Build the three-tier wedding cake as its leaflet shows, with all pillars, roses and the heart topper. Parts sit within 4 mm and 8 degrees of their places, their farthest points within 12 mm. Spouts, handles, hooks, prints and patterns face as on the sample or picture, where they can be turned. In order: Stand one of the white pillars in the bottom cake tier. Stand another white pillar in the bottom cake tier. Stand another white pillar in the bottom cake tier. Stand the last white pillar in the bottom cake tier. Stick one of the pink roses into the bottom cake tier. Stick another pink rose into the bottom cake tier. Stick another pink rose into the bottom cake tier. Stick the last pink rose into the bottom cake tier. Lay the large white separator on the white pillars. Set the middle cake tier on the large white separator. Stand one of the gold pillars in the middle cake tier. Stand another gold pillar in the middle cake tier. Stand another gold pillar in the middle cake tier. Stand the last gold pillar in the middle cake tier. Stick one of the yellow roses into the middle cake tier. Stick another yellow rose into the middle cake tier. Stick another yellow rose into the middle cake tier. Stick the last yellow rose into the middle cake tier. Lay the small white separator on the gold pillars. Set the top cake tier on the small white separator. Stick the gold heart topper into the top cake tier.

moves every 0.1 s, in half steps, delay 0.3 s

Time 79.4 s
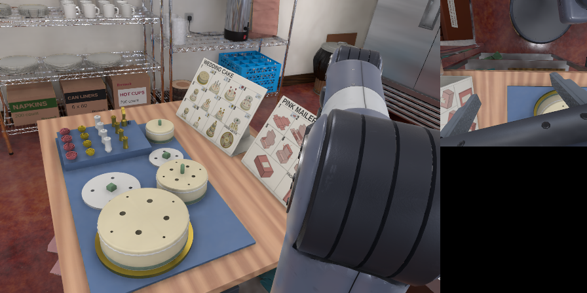C532 R554597377500600499431499427110e527533297

hold
B501502498
B502508494
B505517488
B508526482
B511534476
B513541471
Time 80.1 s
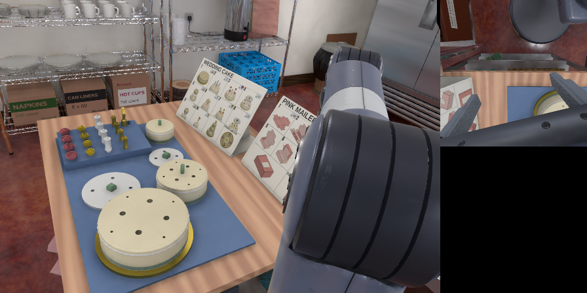C532 R553597375500600499431499428110e526533297

B515547466
B516553462
B518558459
B520561457
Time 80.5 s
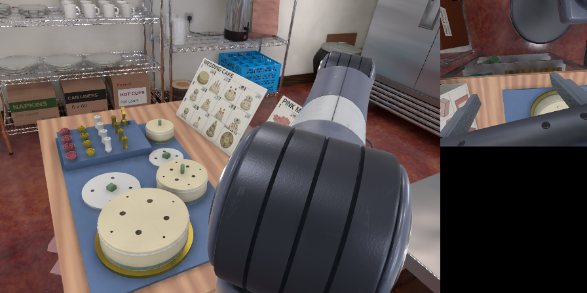C532 R546597366500600499425499434110e514533290

B521563454
B521564453
B522565453
B522566453
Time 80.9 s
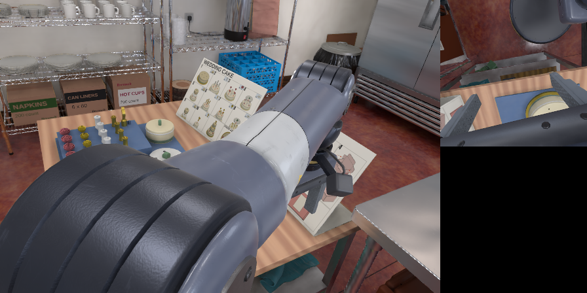C532 R532597351500600499417499444110e492533281

B521565454
B520560457
B519557459
B517552462
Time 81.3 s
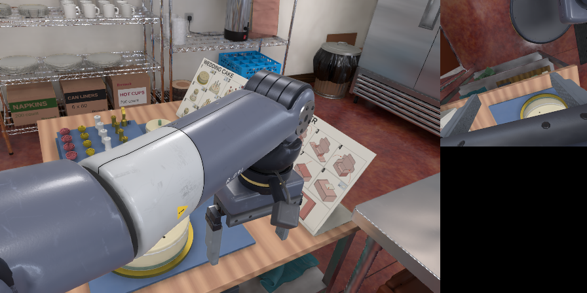C532 R516597337500600499410499456110e466533274

B515547466
B512540472
B510533477
B507528479
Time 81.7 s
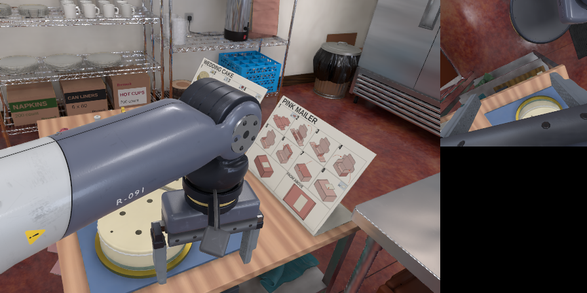C532 R500597328500600499405499468110e442533270

B504521486
B501510495
B501503498
B504502496
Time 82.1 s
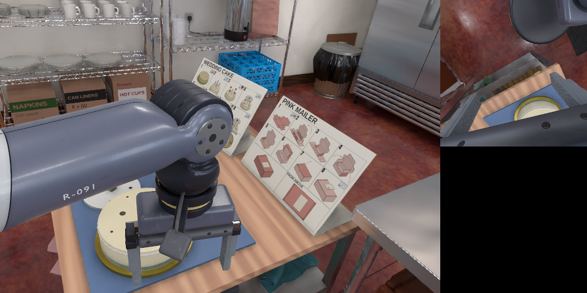C532 R493597326499600499403499474110e426532268

B507508489
B510515482
B512521476
B515526471
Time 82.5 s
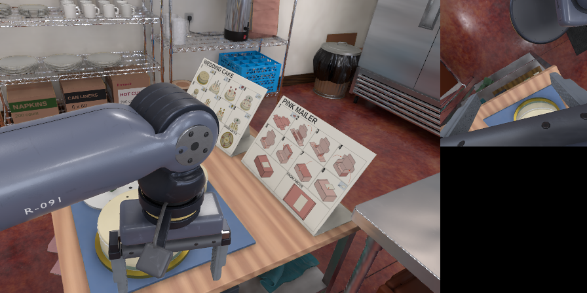C532 R490597323499600499403499476110e421532267

B517531465
B520535460
B523539455
B526544450
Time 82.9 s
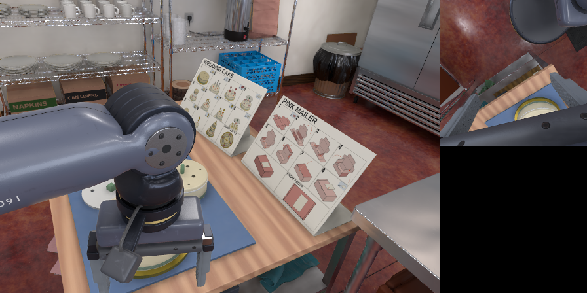C532 R484597321499600499401499483110e412532269

B527547446
B530551441
B531553440
B533555437
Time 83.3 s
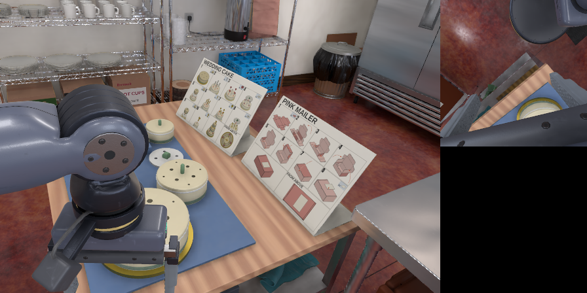C532 R474597317499600499400499497110e396532276

B535559433
B536560432
B537562430
B538562428
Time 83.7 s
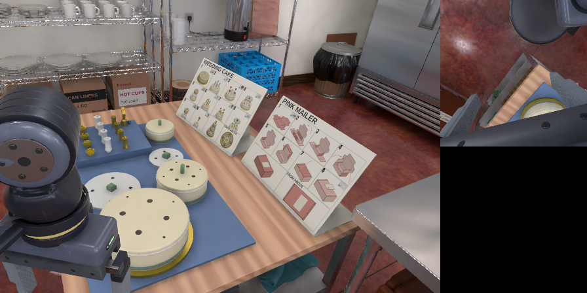C532 R460597315499600500401499516110e376532289

B537564425
B537564426
B536561429
B537560430
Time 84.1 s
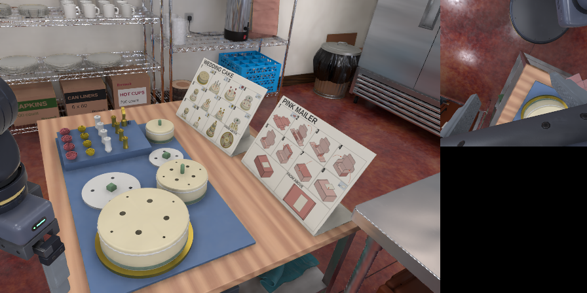C532 R442597320499600499407500537110e357532309

B537559431
B536558434
B535557435
B534555437
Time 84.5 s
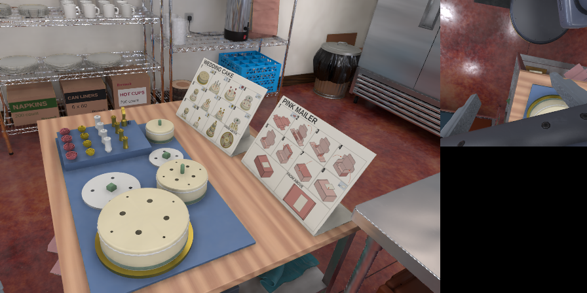C532 R426597321499600500418499557110e342532332

B532552440
B529549443
B526546447
B524542452
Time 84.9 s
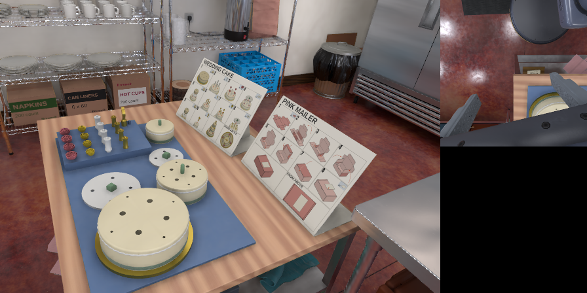C532 R413597329499600500430500572110e333532356

B522537456
B518532461
B515529467
B513525473
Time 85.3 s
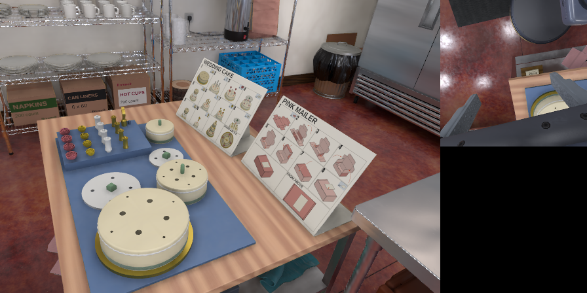C532 R405597336499600500442499582110e333533374

B511520479
B508515484
B505509490
hold
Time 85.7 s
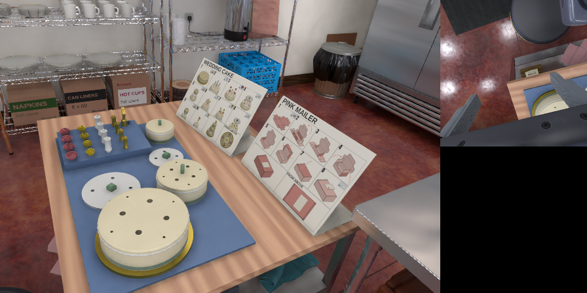C532 R399597341499600500450499587110e332533386

hold
hold
hold
R499506516500500500460
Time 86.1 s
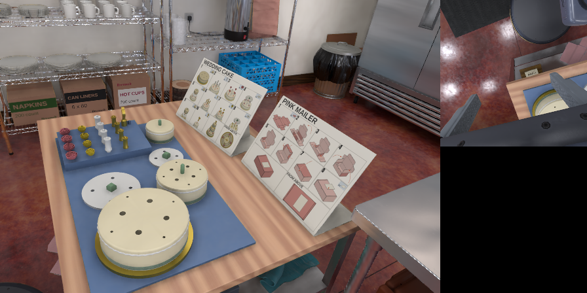C532 R397597342499600500452499588110e332533391

R500512538500500500460
R504518564502498499460
R507524583502496499460
R505526598501494497460
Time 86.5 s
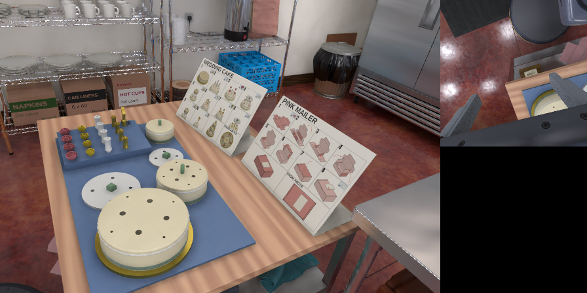C532 R397597345499600500452500588103e331533391

R506528604503492496460
R506528606505492497465
R508528605505492497500
R509528607505492496500
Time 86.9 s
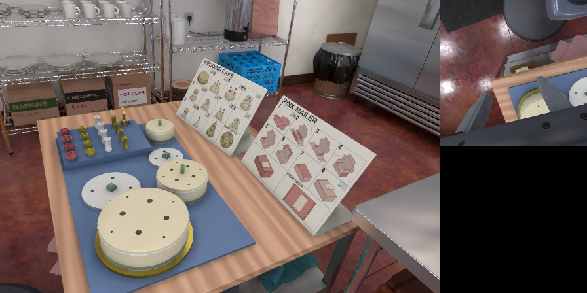C532 R399602365500600500449500586067e324532397

R508528605505490496500
R506528606505490497500
R506528604505490497500
R508528605505490496500
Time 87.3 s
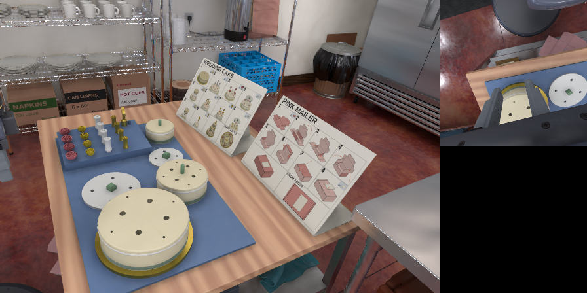C532 R401608389503600502444500583036e317532399

R509528607505492496500
R506526606505492497500
R506526606505490497500
R508528609505490497500
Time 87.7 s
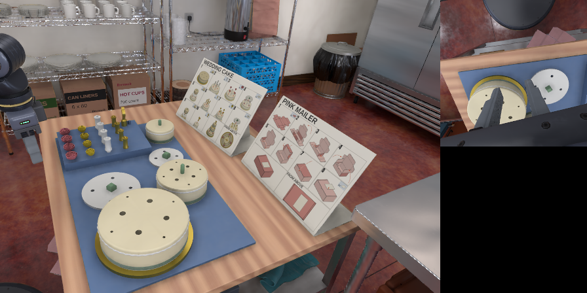C532 R403614412505600504438500578036e317533397

R509528607505490497500
R507528607505490496500
R507528607505490496500
R507528607505490497500
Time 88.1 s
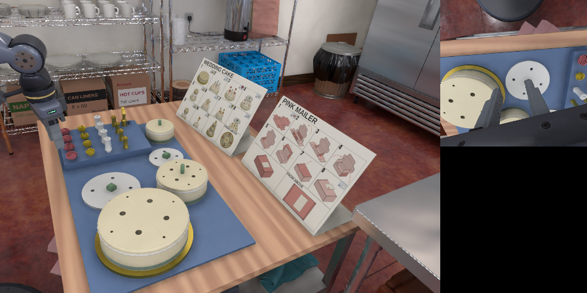C532 R404620436506600506433499574036e324532397

R509526607505492497500
R509526607505492497500
R507528607505490497500
R508528609505490496500
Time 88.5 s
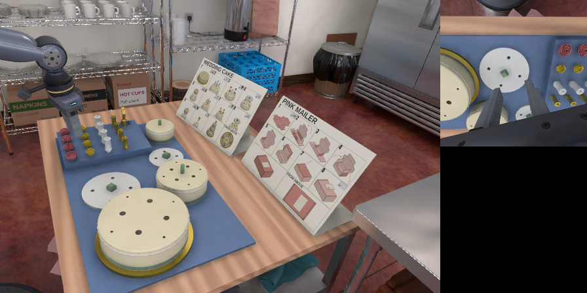C532 R406626460508599509428500569036e334533404

R507528607505490496500
R508528605504492498500
R507526599504494498500
R506522581
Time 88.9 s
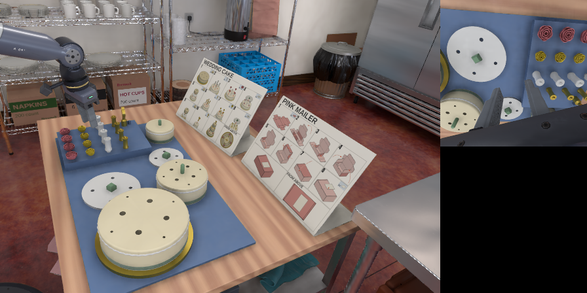C532 R408631484510599512423500564036e344536416

R504516564
R504512545
R502510528
hold
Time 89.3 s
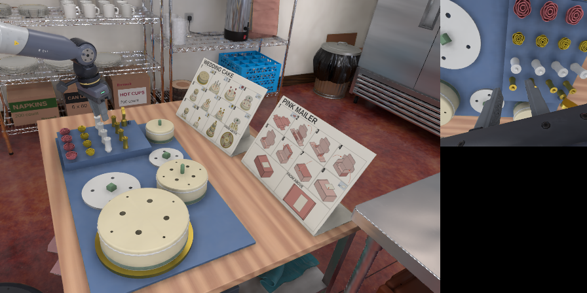C532 R409636504510599513421500561036e351543430

R500500500
hold
hold
hold
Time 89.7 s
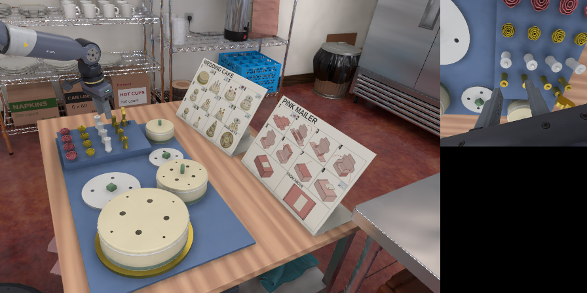C532 R410638510511599513421500561036e354546435

hold
R499500494
R498500492
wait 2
R503512488
R504524480
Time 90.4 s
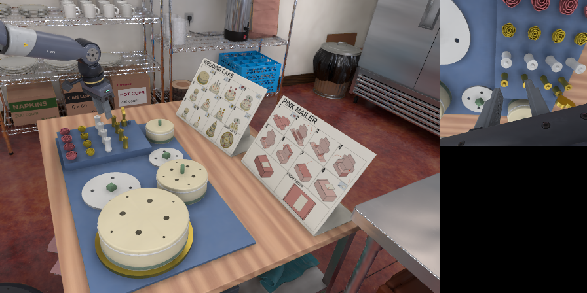C532 R410638509511598514421500561036e354546435

R503540483
R502554490
R502562495
R500564496
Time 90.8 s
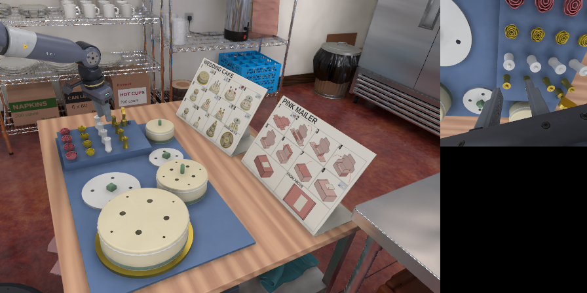C532 R410640507511598514421500561036e354546434

R500562496
R498562496
R498560496
R498556496
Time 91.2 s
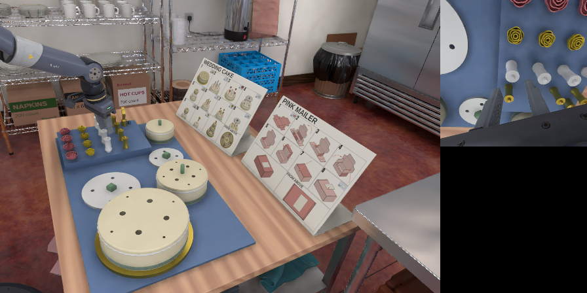C532 R411653507510599514421500561036e357549438

R500542496
R500528496
R498514496
hold
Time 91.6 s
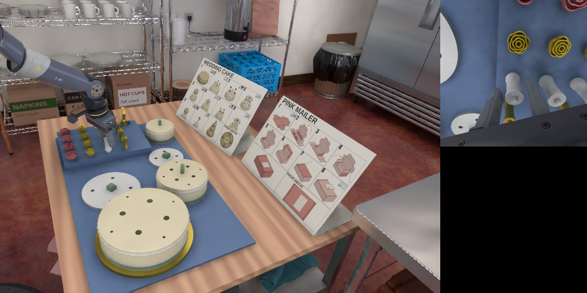C532 R411666507510599514421500561036e361554442

hold
hold
hold
R501500497500500500464
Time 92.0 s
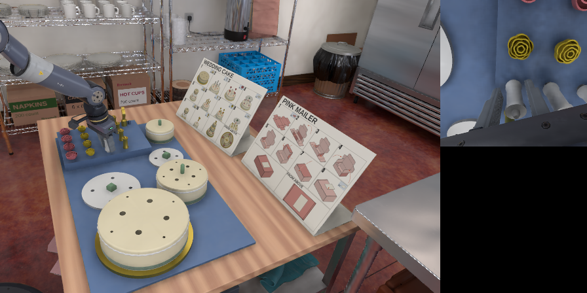C532 R411670506511598514421500561036e362555444

hold
R498500496
hold
R498496496
R500480496
R500462496
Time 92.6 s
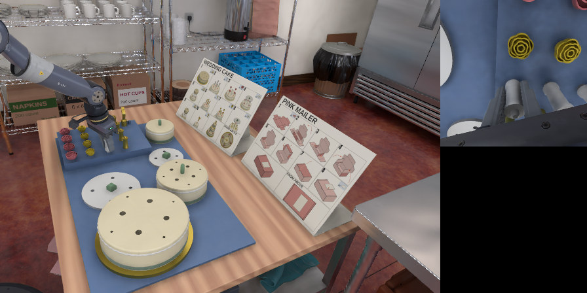C532 R411670506510599513421500561023e362555444

R502446495
R506440488
R520448464500502500500
R539460439500508500500
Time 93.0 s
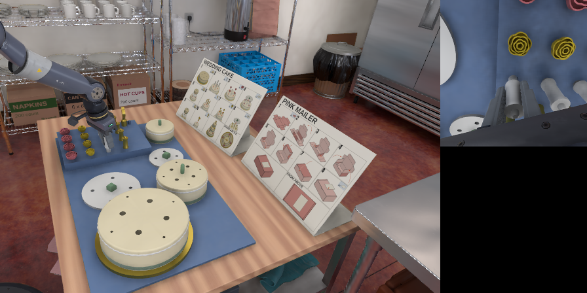C532 R411666506511599514421500561023e361553442

R554472419500514500500
R560480411500520500500
R563484405500526500500
R561486406500526500500
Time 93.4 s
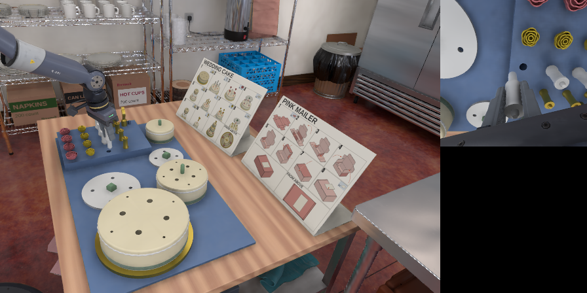C532 R416654500511598513423500563023e359548435

R563486405500526500500
R563486405500528500500
R564486407500528500500
R563486405499526498500
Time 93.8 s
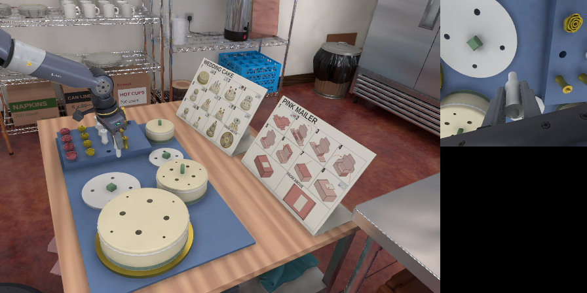C532 R429650480513598512435500576023e362546426

R561486406497526499500
R561486406500526500500
R562488408500526500500
R563486405500526500500
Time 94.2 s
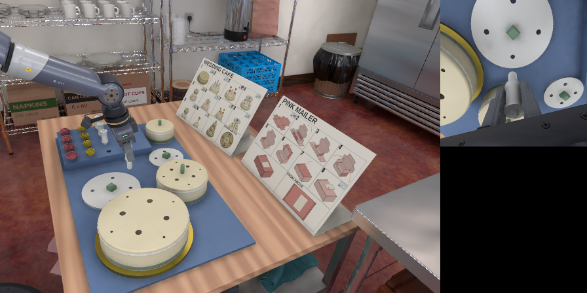C532 R443647460515598509452499587023e367545418

R561486406500526500500
R561486406499526498500
R560490409499524498500
R555492416500520500500
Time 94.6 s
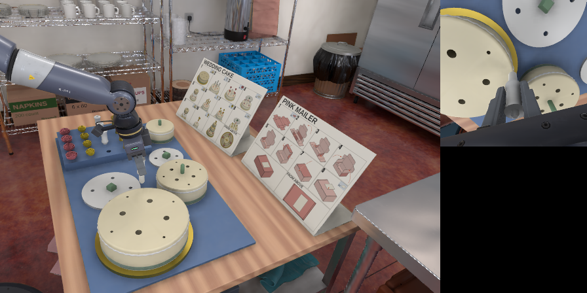C532 R456644440516599506470500595023e373547411

R546500429500512500500
R537510442500506500500
R522516463
R510518480
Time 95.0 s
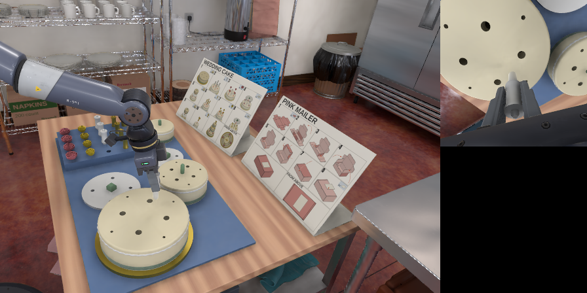C532 R470641421517599503488500599023e380552404

R501512493
R498506496
hold
hold
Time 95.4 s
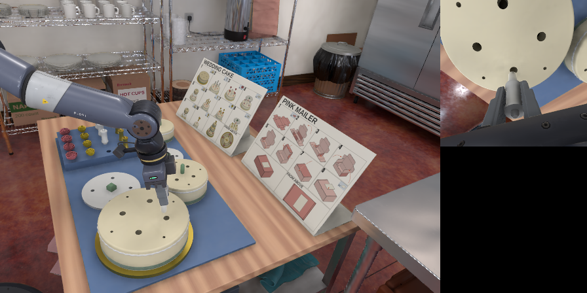C532 R475644413517599502490500600023e385555401

hold
hold
R499502498
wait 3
R504504500
R508508503
R505516502
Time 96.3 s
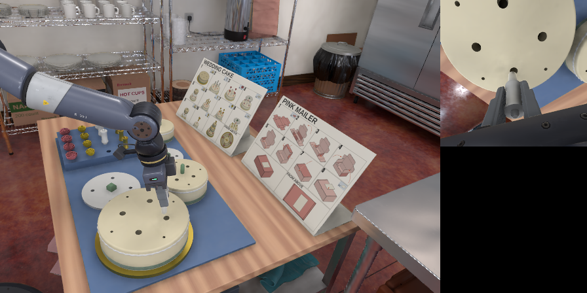C532 R475644413517599502490500600023e385555401

R501522497
R498526496
R498524496
R499524498
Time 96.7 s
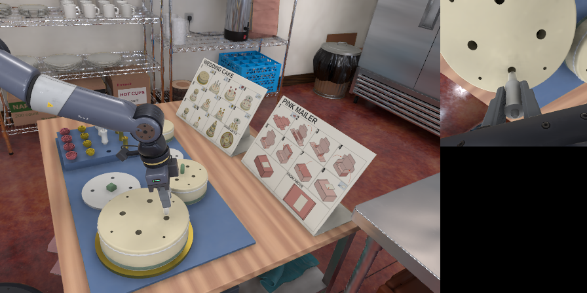C532 R477646414517599502490500600023e386557402

R499526498
R498532496
R498550496
R498566496
